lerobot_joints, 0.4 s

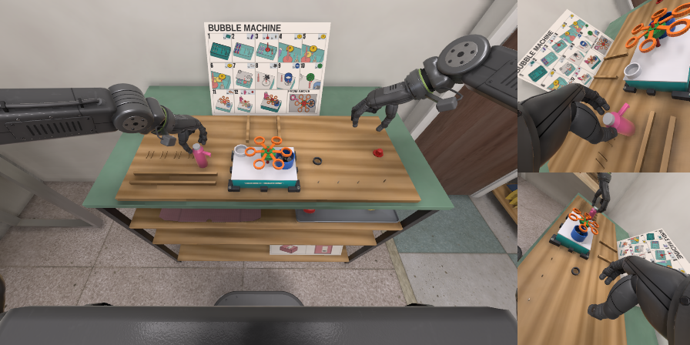R joints 100 63 -101 87 123 -63 -53, 538 -287 161, 0 1 -100, 37 93 1, 46, tips 13 10 104, 20 69 105, 5 69 106, -8 34 56, -18 34 49. L joints 111 56 -123 114 76 -36 31, 516 177 105, 0 -1 -100, -82 57 0, 31, tips 12 -18 105, 20 -61 106, 6 -62 106, -8 -33 55, -18 -33 50. Torso joints 682. Base. Head 0 54. Camera 126 0 522, 58 0 -82, 0 -100 0
{"right_j1.pos": 100.0, "right_j2.pos": 63.3, "right_j3.pos": -101.0, "right_j4.pos": 87.1, "right_j5.pos": 123.4, "right_j6.pos": -63.0, "right_j7.pos": -52.6, "right_grip.pos": 57, "right_thumb_x.pos": 12.6, "right_thumb_y.pos": 10.2, "right_thumb_z.pos": 104.5, "right_index_x.pos": 20.1, "right_index_y.pos": 68.7, "right_index_z.pos": 105.3, "right_middle_x.pos": 4.9, "right_middle_y.pos": 68.5, "right_middle_z.pos": 105.6, "right_ring_x.pos": -8.4, "right_ring_y.pos": 33.5, "right_ring_z.pos": 55.6, "right_little_x.pos": -18.5, "right_little_y.pos": 33.6, "right_little_z.pos": 49.1, "left_j1.pos": 110.7, "left_j2.pos": 55.9, "left_j3.pos": -123.4, "left_j4.pos": 113.9, "left_j5.pos": 75.6, "left_j6.pos": -36.5, "left_j7.pos": 30.6, "left_grip.pos": 39, "left_thumb_x.pos": 12.3, "left_thumb_y.pos": -17.6, "left_thumb_z.pos": 104.8, "left_index_x.pos": 19.9, "left_index_y.pos": -61.4, "left_index_z.pos": 105.9, "left_middle_x.pos": 5.7, "left_middle_y.pos": -61.6, "left_middle_z.pos": 105.9, "left_ring_x.pos": -8.3, "left_ring_y.pos": -33.4, "left_ring_z.pos": 55.4, "left_little_x.pos": -17.6, "left_little_y.pos": -32.9, "left_little_z.pos": 49.6, "t1.pos": 682.4, "forward.pos": 0.0, "left.pos": 0.0, "turn_left.pos": 0.0, "pan.pos": 0.1, "tilt.pos": 54.5}

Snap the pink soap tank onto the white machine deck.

{"right_j1.pos": 100.0, "right_j2.pos": 63.3, "right_j3.pos": -101.0, "right_j4.pos": 87.2, "right_j5.pos": 123.4, "right_j6.pos": -63.0, "right_j7.pos": -52.6, "right_grip.pos": 57, "right_thumb_x.pos": 12.8, "right_thumb_y.pos": 10.2, "right_thumb_z.pos": 104.5, "right_index_x.pos": 20.1, "right_index_y.pos": 68.9, "right_index_z.pos": 105.3, "right_middle_x.pos": 4.9, "right_middle_y.pos": 68.4, "right_middle_z.pos": 105.6, "right_ring_x.pos": -8.5, "right_ring_y.pos": 33.4, "right_ring_z.pos": 55.6, "right_little_x.pos": -18.3, "right_little_y.pos": 33.6, "right_little_z.pos": 49.1, "left_j1.pos": 108.2, "left_j2.pos": 55.4, "left_j3.pos": -123.7, "left_j4.pos": 113.3, "left_j5.pos": 72.2, "left_j6.pos": -34.9, "left_j7.pos": 32.6, "left_grip.pos": 60, "left_thumb_x.pos": 13.1, "left_thumb_y.pos": -8.6, "left_thumb_z.pos": 104.7, "left_index_x.pos": 19.9, "left_index_y.pos": -69.4, "left_index_z.pos": 105.8, "left_middle_x.pos": 5.7, "left_middle_y.pos": -69.6, "left_middle_z.pos": 104.9, "left_ring_x.pos": -8.3, "left_ring_y.pos": -33.7, "left_ring_z.pos": 55.1, "left_little_x.pos": -17.9, "left_little_y.pos": -33.4, "left_little_z.pos": 49.1, "t1.pos": 682.4, "forward.pos": 0.2, "left.pos": 0.1, "turn_left.pos": 0.0, "pan.pos": 0.1, "tilt.pos": 54.5}
